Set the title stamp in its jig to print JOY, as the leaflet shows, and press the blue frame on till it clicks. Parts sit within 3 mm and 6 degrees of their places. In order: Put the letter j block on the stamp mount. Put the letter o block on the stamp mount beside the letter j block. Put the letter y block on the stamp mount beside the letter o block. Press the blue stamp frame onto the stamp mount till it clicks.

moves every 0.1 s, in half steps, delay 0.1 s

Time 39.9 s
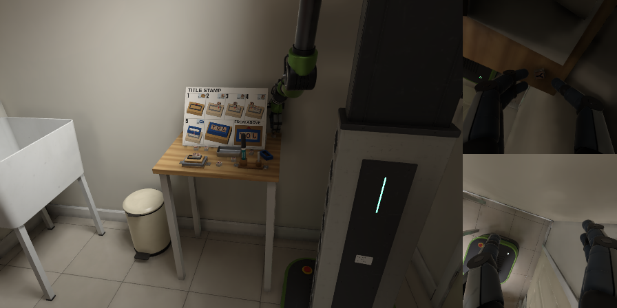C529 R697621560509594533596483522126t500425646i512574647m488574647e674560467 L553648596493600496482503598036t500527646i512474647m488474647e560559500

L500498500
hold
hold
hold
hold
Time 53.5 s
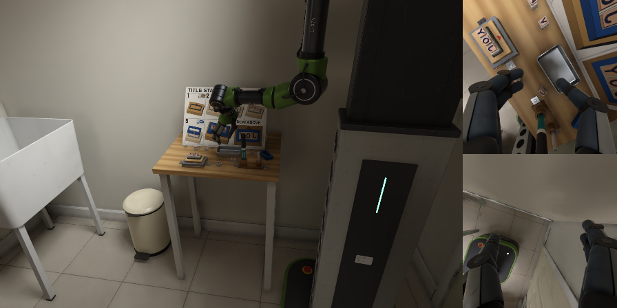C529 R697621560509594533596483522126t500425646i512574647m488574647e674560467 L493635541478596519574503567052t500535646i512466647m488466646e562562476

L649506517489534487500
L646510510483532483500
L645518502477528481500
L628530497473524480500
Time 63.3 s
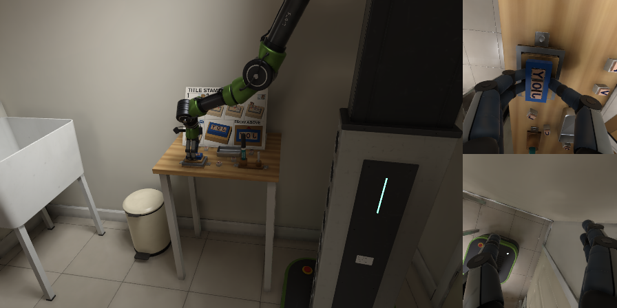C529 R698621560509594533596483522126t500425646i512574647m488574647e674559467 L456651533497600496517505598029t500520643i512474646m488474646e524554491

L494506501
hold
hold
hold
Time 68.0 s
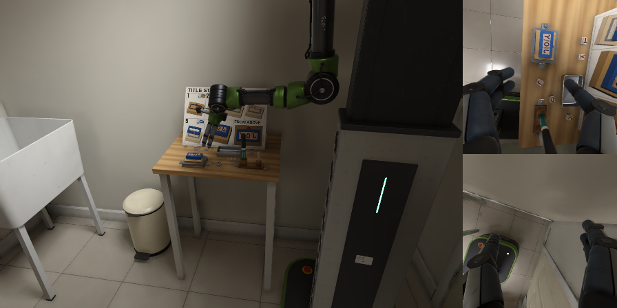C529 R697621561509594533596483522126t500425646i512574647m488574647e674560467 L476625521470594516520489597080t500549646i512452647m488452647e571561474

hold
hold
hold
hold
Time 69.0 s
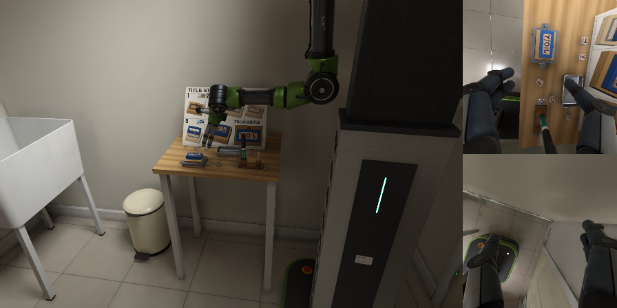C529 R697621560509594533596483522126t500425646i512574647m488574647e674560467 L476626521470594516520489597080t500549646i512452647m488452647e571561474

done
